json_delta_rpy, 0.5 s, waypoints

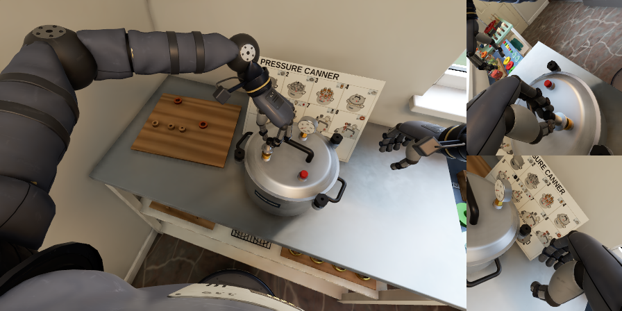R 482 -300 277, 0 0 -100, 96 27 0, 34, tips 16 22 124, 21 71 125, 4 72 125, -13 72 121, -28 74 109. L 485 -10 266, 0 0 -100, 38 93 0, 9, tips 15 -33 124, 24 -58 127, 6 -56 125, -10 -43 56, -22 -42 51. Base. Head 12 57. Camera 119 14 728, 54 11 -84, 20 -98 0

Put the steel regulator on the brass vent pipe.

{"right": {"position": {"x": -0.3, "y": 0.1, "z": 0.1}, "thumb": {"thumb_x": 0.0, "thumb_y": 0.1, "thumb_z": 0.0}, "index": {"index_x": 0.2, "index_y": 0.7, "index_z": -0.4}, "little": {"little_x": 0.0, "little_y": -0.3, "little_z": -0.5}}, "left": {"position": {"x": -0.2, "y": -0.3, "z": -15.3}, "rotation": {"roll": 0.0, "pitch": -0.1, "yaw": 0.0}, "grip": 0.00, "thumb": {"thumb_x": 2.0, "thumb_y": -18.0, "thumb_z": -6.0}, "index": {"index_x": -2.0, "index_y": 12.9, "index_z": -4.5}, "middle": {"middle_x": -0.2, "middle_y": 5.5, "middle_z": -2.8}, "ring": {"ring_x": -0.1, "ring_y": -0.3, "ring_z": -0.4}, "little": {"little_x": 0.6, "little_y": 0.5, "little_z": 0.4}}, "base": {"forward": 0.2, "left": 0.0, "turn_left": 0.0}}
